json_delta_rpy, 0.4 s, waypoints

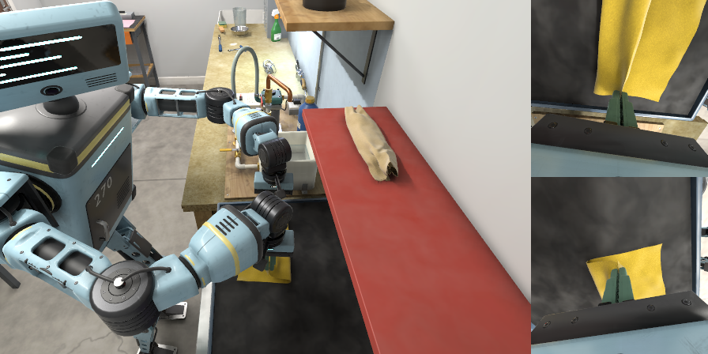R 563 -163 45, 0 0 -100, -100 -5 1, 2. L 558 45 45, 0 0 -100, -100 -4 0, 2. Base. Camera 590 -599 746, -6 74 -67, 100 9 0

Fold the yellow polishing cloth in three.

{"right": {"position": {"x": -5.5, "y": 1.0, "z": 4.6}, "rotation": {"roll": -0.1, "pitch": 0.2, "yaw": -0.7}, "grip": 0.04}, "left": {"position": {"x": -5.5, "y": 4.1, "z": 5.7}, "rotation": {"roll": 0.4, "pitch": 0.1, "yaw": -0.7}, "grip": 0.00}}
